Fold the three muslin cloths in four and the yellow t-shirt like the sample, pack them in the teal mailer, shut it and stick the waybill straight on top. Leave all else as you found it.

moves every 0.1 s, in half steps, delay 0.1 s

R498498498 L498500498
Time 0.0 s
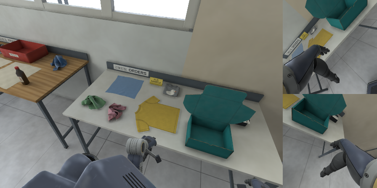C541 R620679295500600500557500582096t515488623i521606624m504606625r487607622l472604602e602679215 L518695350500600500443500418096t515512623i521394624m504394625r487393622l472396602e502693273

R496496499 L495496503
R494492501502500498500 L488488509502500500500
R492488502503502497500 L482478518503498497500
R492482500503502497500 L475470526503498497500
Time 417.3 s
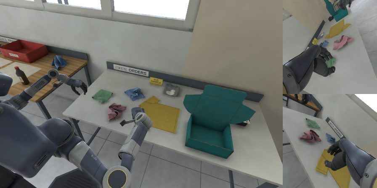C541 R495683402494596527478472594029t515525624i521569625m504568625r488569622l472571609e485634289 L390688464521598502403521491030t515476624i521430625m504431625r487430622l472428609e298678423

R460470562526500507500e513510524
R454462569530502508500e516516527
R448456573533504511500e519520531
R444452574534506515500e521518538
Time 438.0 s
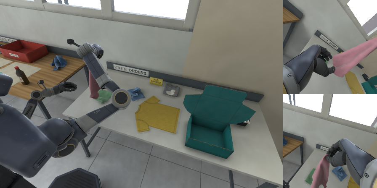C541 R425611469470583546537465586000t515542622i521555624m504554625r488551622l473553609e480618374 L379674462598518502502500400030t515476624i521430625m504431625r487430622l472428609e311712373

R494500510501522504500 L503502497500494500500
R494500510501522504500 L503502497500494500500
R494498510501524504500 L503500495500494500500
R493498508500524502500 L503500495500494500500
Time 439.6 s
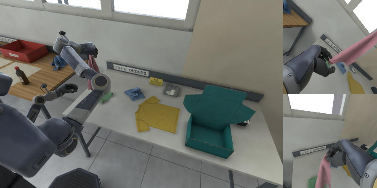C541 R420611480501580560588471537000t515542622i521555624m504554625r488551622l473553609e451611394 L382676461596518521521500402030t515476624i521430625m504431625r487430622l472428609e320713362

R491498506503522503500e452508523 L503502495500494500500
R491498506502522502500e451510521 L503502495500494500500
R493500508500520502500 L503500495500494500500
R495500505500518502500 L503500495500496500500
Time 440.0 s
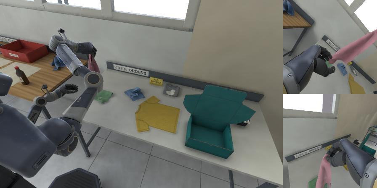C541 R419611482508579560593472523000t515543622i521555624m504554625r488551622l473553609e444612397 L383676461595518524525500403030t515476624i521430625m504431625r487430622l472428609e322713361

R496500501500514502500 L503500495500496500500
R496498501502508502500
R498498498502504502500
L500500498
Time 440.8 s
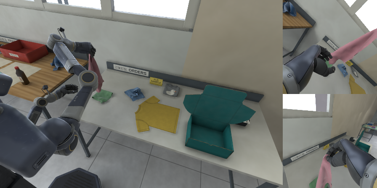C541 R418611483512579560595474515000t515543622i521555624m504554625r488551622l473553609e437611399 L383676461595518527527500404030t515476624i521430625m504431625r487430622l472428609e323713359

hold
L501500496
hold
L502498498
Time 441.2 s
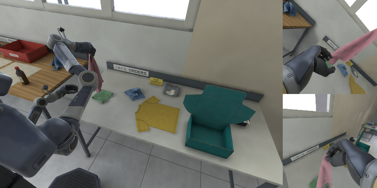C541 R418611483512579560595474515000t515543622i521555624m504554625r488551622l473553609e437611399 L383677460595518527527500404030t515476624i521430625m504431625r487430622l472428609e323713359

hold
R502498498
hold
hold
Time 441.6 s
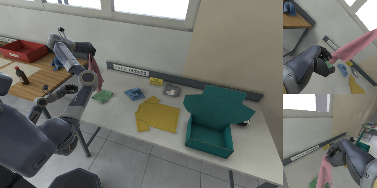C541 R418611483512579560595474515000t515543622i521555624m504554625r488551622l473553609e437611399 L383676461595518527527500404030t515476624i521430625m504431625r487430622l472428609e323713359

R501498496
hold
hold
hold
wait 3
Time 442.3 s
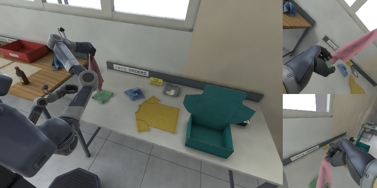C541 R418611483512579560595474515000t515543622i521555624m504554625r488551622l473553609e437611399 L383676461595518527527500404030t515476624i521430625m504431625r487430622l472428609e323713359

hold
hold
hold
hold
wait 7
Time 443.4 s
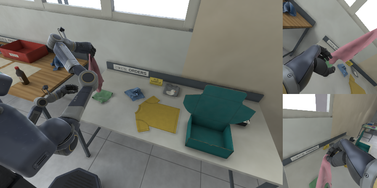C541 R418611483512579560595474515000t515543622i521555624m504554625r488551622l473553609e437611399 L383676461595518527527500404030t515476624i521430625m504431625r487430622l472428609e323713359

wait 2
L507498496500496500500t500502500i500497500m500497500r500497500l500497500
L516498497500492500500t500503500
L524496499502488498500
L533496501502486498500
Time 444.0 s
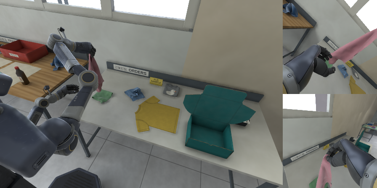C541 R418611483512579560595474515000t515543622i521555624m504554625r488551622l473553609e437611399 L386676461593517532532500405035t515478624i521428625m504428625r487428622l472426609e322713359

L537496502500482500500
L542496503500480500500
L542494505502478498500
L541494509502478498500
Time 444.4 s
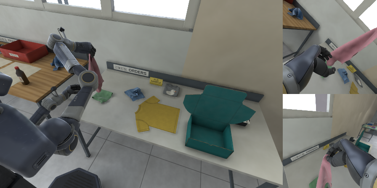C541 R418611483512579560595474515000t515543622i521555624m504554625r488551622l473553609e437611399 L395675462588517545546500411036t515479624i521428625m504428625r487427622l472425609e316712371

L537494512502478498500
L537494512502478498500
L536494515502482498500
L534496517502490498500
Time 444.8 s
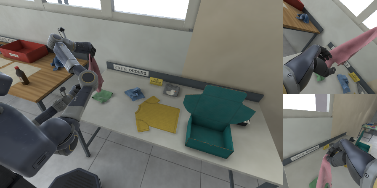C541 R418611483512579560595474515000t515543622i521555624m504554625r488551622l473553609e437611399 L403674466581515557557500418036t515479624i521428625m504428625r487427622l472425609e317710384

L533496521
L534498523e516480554
L529498522
L523500520
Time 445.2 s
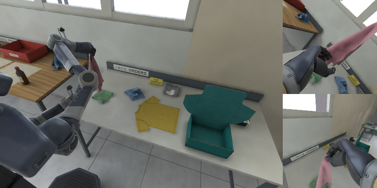C541 R418611483512579560595474515000t515543622i521555624m504554625r488551622l473553609e437611399 L410674471579513559560500420036t515479624i521428625m504428625r487427622l472425609e321706396

L518498515
L512498510
L505498505
hold
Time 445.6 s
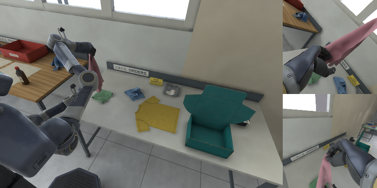C541 R418611483512579560595474515000t515543622i521555624m504554625r488551622l473553609e437611399 L414674474579514559560500420036t515479624i521428625m504428625r487427622l472425609e324704402

hold
hold
hold
hold
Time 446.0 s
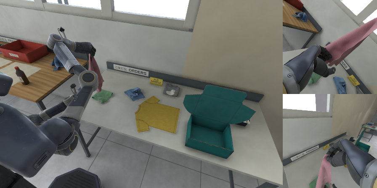C541 R418611483512579560595474515000t515543622i521555624m504554625r488551622l473553609e437611399 L414674474580514559560500420036t515479624i521428625m504428625r487427622l472425609e324704402

hold
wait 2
Lt500494500i500505500m500506500r500507500l500506500
Lt500488500i500511500m500512500r500512500l500512500
Li500511500r500508500
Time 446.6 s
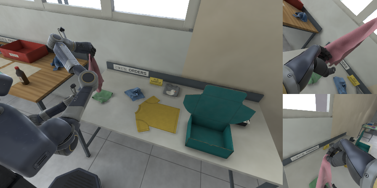C541 R418611483512579560595474515000t515543622i521555624m504554625r488551622l473553609e437611399 L414674474580514559560500420027t515474624i521432625m504433626r487433622l472431609e324704402

Lt500496499i500502499m500501499r501504500l501505500
Lt500501500i500501500m500501500r501502500l501501500
Lt500501500i500501500m500501500l500501500
Lt501495499i500505500m500504500l500501500
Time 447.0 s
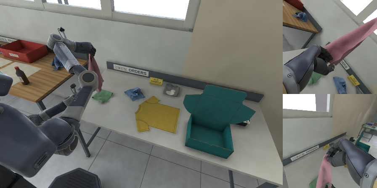C541 R418611483512579560595474515000t515543622i521555624m504554625r488551622l473553609e437611399 L414674474580514559560500420018t515470624i521437625m504438625r488438622l473436609e324704402

Lt501491498i499505499m500504499
Lt500498500i500501500m500501500
Lt500500501i499500500
Lt499505502i500498501
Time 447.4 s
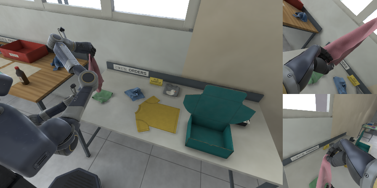C541 R418611483512579560595474515000t515543622i521555624m504554625r488551622l473553609e437611399 L414674474580514559560500420009t515464623i521440625m504441625r488439622l473437609e324704402

Lt500501500i500501500
Lt500501500i501500500
hold
hold
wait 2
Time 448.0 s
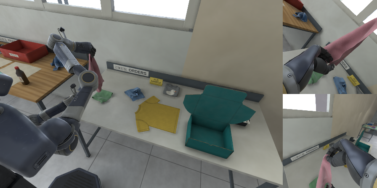C541 R418611483512579560595474515000t515543622i521555624m504554625r488551622l473553609e437611399 L414674474580514559560500420012t515467624i521440625m504440625r488439622l473437609e324704402

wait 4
Lt500496500i500504500m500505500r500506500l500505500
hold
Lt500496500m500505500r500506499l500505500
Lt500496500i499504500m500505500r500506499l500505500
Lt500496500i500504500m500505500r500506500l500505500
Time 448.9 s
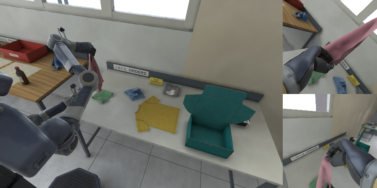C541 R418611483512579560595474515000t515543622i521555624m504554625r488551622l473553609e437611399 L414674474580514559560500420004t515463624i521444625m504445625r488445622l472442609e324704402

Li500504500m500505500l500505500
Lt500496500i500505500m500505500r500505500l500505500
Lt500496500i500505500m500504500l500505500
Lt500495500i500506499
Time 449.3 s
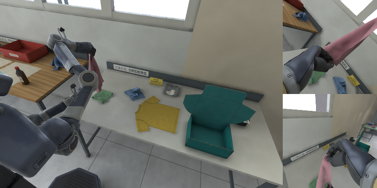C541 R418611483512579560595474515000t515543622i521555624m504554625r488551622l473553609e437611399 L414674474580514559560500420000t515461625i521447626m504451626r488451622l472449609e324704402

Lt500493499i500506498
Lt500494499i499504499
Lt501491497i499506498m501504498
Lt501488496i498508497
Li499508497
hold
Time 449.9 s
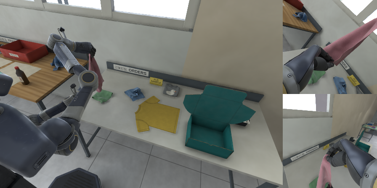C541 R418611483512579560595474515000t515543622i521555624m504554625r488551622l473553609e437611399 L414674474580514559560500420000t515460625i521449626m504452626r488453622l472451609e324704402

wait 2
R501500494498498500500 L495498497498502502500t501488496
R502502491496496501500 L491496498499504506500
R502506489495496503500 L485492499500508508500
R501508485493494504500 L482490500498510509500
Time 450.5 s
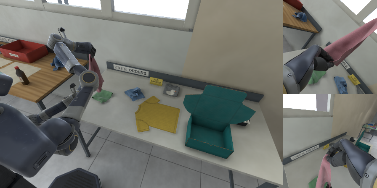C541 R418612482511580559595475517000t515543622i521555624m504554625r488551622l473553609e438611399 L412673474580516557558501418000t515460625i522449626m504452626r488453622l472451609e322704401

R502508483491490504500 L475488499498514511500
R504510483489488505500 L473486500499516513500
R502512481489490506500 L473486498497516515500
R502512481489490506500 L473484498497516515500
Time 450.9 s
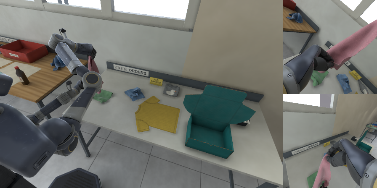C541 R419614479505584554595479524000t515543622i521555624m504554625r488551622l473553609e442612398 L408672475584523550550504414000t515460625i522449626m504452626r488453622l472451609e318704401

R502510481489488505500 L471484500497514513500e465484520
R502510481489488505500 L471482500497514513500
R502510481491490504500 L471484498497516515500
R502512481491490504500 L471484498497516515500
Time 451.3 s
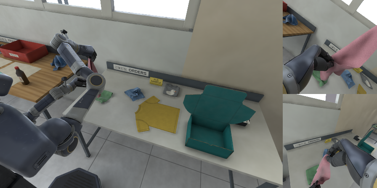C541 R419617475496589546593486535000t515543622i521555624m504554625r488551622l473553609e447614397 L401668474586535538538507408000t515460625i522449626m504452626r488453622l472451609e309700405

R502512481489490506500 L471482498499516513500
R502512481489490506500e517504494 L471482498499516513500
R500512482489488505500 L471482498497516515500
R500512482489488505500 L471482498497514515500
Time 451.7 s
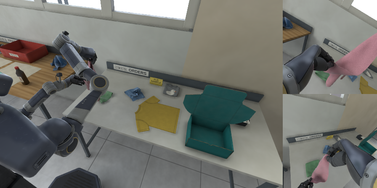C541 R419620471489592538590492543000t515543622i521555624m504554625r488551622l473553609e451615396 L394666474586544527526509404000t515460625i522449626m504452626r488453622l472451609e301695410

R500512482489490505500 L471482498499512515500
R500512482491490504500 L471482496503512516500e463464518
R498512482491488504500 L471482496506510519500
R498512482491488504500 L471482496508508519500
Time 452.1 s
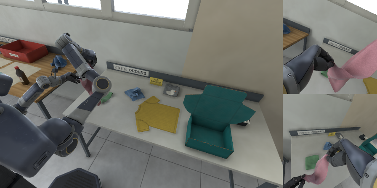C541 R418623468484594531587498549000t515543622i521555624m504554625r488551622l473553609e453617395 L389663474583553520517511402000t515460625i522449626m504452626r488453622l472451609e295689412

R500514482489488505500 L470480494508508517500
R500514482489488505500 L470480494508508517500
R498514480491488504500 L472480494506508519500
R498514480491488504500 L470478494506508519500
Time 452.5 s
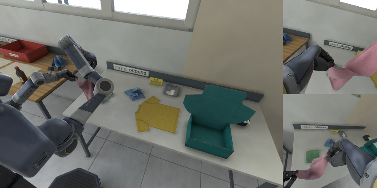C541 R417627463478595521581506558000t515543622i521555624m504554625r488551622l473553609e456620395 L381659473575564518508519402000t515460625i522449626m504452626r488453622l472451609e287681415

R498514482491488504500e515504493 L470478494508508519500
R498514482491488504500e516498490 L470478494508508519500
R498512482491488504500e513500493 L470478494508508517500
R498514482491488504500e513500493 L470478494506508517500
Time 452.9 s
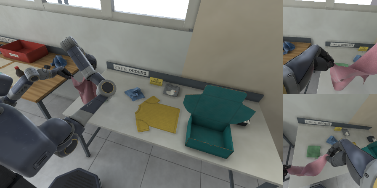C541 R417630460474596511575513565000t515543622i521555624m504554625r488551622l473553609e460621393 L374655472566573518498525403000t515460625i522449626m504452626r488453622l472451609e281674416

R498514480491488504500e513500493 L470478494506508519500
R498514480490488502500e511502494 L470478492508508519500
R496516482491488504500e511500494 L470478492508508517500
R496516482491488504500e512500491 L468476493508508517500
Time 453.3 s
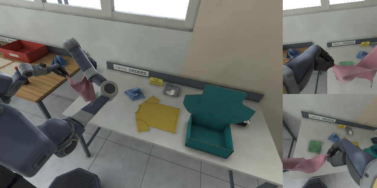C541 R415634456471596502569520570000t515543622i521555624m504554625r488551622l473553609e462621391 L367650471557580519489530405000t515460625i522449626m504452626r488453622l472451609e276667416

R498514480491488504500e512498491 L468476493508508519500
R498514480491488504500e512500491 L470476492506508519500
R498514480491488504500e511504494 L468476493506508517500
R496516482491488504500e509502494 L468478493508508517500
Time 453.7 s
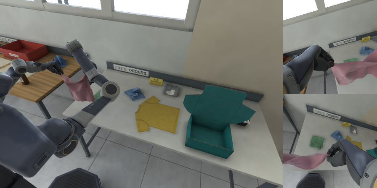C541 R415637452468595494562526574000t515543622i521555624m504554625r488551622l473553609e465620390 L360646470547586520480532407000t515460625i522449626m504451626r488453622l472451609e273662416

R495514485490488502500e507500494 L472478492508506517500
R497512484492490502500e507500494 L476480493505506515500
R499510488495492503500e507496494 L480484494504504509500
R500506492497496503500e505494495 L487490495503502505500
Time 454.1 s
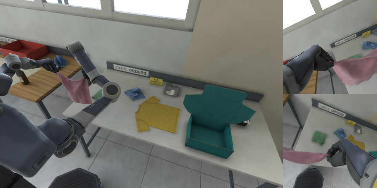C541 R413640449467593484554533577000t515543622i521555624m504554625r488551622l473553609e467620388 L352642470537590522471534411000t515460625i522449626m504451626r488453622l472451609e269656414

R499502494498498500500e500494498 L495494495501502504500
hold
hold
hold
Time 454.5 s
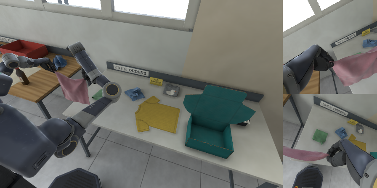C541 R413641448467593482553534578000t515543622i521555624m504554625r488551622l473553609e467619387 L351641469535591522469534411000t515460625i522449626m504451626r488453622l472451609e268655414

hold
hold
hold
L503498497
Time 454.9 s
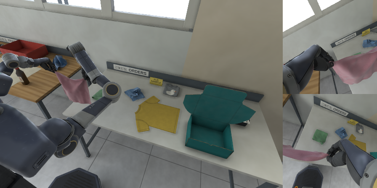C541 R413641448467593482553534578000t515543622i521555624m504554625r488551622l473553609e467619387 L351641469535591522469534411000t515460625i522449626m504451626r488453622l472451609e268655414

hold
hold
hold
hold
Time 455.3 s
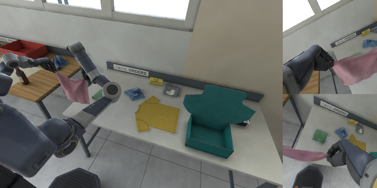C541 R413641448467593482553534578000t515543622i521555624m504554625r488551622l473553609e467619387 L351641469535591522469534411000t515460625i522449626m504451626r488453622l472451609e268655414

hold
hold
hold
hold
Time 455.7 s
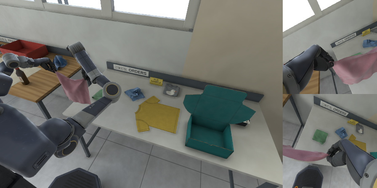C541 R413641448467593482553534578000t515543622i521555624m504554625r488551622l473553609e467619387 L351641469535591522469534411000t515460625i522449626m504451626r488453622l472451609e268655414

hold
hold
hold
hold
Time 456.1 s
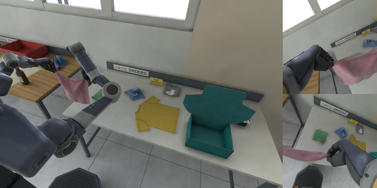C541 R413641448467593482553534578000t515543622i521555624m504554625r488551622l473553609e467619387 L351641469535591522469534411000t515460625i522449626m504451626r488453622l472451609e268655414

hold
hold
R499500488 L498498490
R496500480 L494500481498500502500e492492492
R492502471e512490487 L490502472497500503500
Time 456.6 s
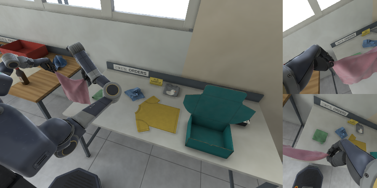C541 R412641446467593482553534578000t515543622i521555624m504554625r488551622l473553609e468619387 L351641468535591522469533411000t515460625i522449626m504451626r488453622l472451609e267654413

R489504461502500500500e516482480 L486504464494500501500
R488508455e517490482 L483506459492500502500
R488510454502500498500 L482508457491500504500
R486514456 L485514458491500504500
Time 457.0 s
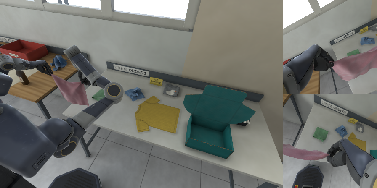C541 R410643439467593483553533578000t515543622i521555624m504554625r488551622l473553609e470617384 L347642461534592518469529410000t515460625i522449626m504451626r488453622l472451609e265654410

R487518458 L486516462490500502500
R488520462502500500500 L488518464490500502500
R490520463e510504492 L488520464491500504500
R490520465e511492485 L488522466493500504500
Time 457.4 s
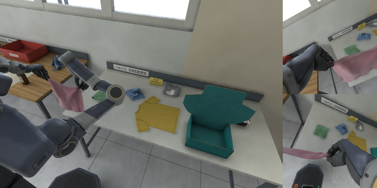C541 R407647431468594484554531578000t515543622i521555624m504554625r488551622l473553609e473619382 L344647452532594511468522408000t515460625i522449626m504451626r488453622l472451609e263656406

R491522467e511486483 L491522469493500504500
R491530469e510494488 L492528471
R492536471 L492536471
R492542473500500500500 L494542473500502500500
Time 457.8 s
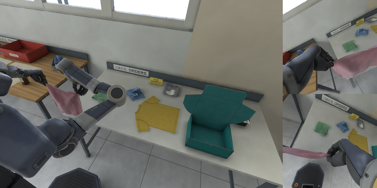C541 R405653424468594484554531578000t515543622i521555624m504554625r488551622l473553609e475617379 L341653446530595508468517407000t515460625i522449626m504451626r488453622l472451609e261659401

R494542475 L494542475e498542462
R496540482 L496538480
R500534490 L498534490
R504530509 L504530509
